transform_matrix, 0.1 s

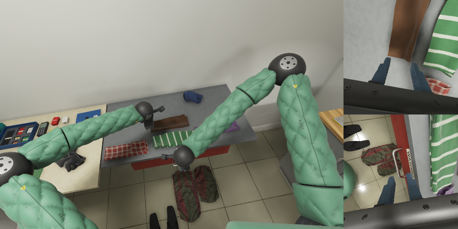R 552 40 795, 39 -5 -92, 91 -11 39, 25. L 798 142 856, 37 -9 -93, -92 9 -38, 45. Base. Camera 145 148 1645, 64 -13 -75, -28 -96 -7
right matrix: 0.122 0.915 0.385 0.552 0.993 -0.110 -0.053 0.040 -0.006 0.389 -0.921 0.795; gripper: 0.025
left matrix: -0.113 -0.923 0.368 0.798 -0.992 0.086 -0.090 0.142 0.052 -0.376 -0.925 0.856; gripper: 0.045
base: 0.000 0.000 0.000

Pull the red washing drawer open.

right matrix: 0.122 0.908 0.401 0.554 0.993 -0.110 -0.053 0.040 -0.004 0.404 -0.915 0.768
left matrix: -0.113 -0.923 0.369 0.798 -0.992 0.086 -0.090 0.142 0.051 -0.376 -0.925 0.856
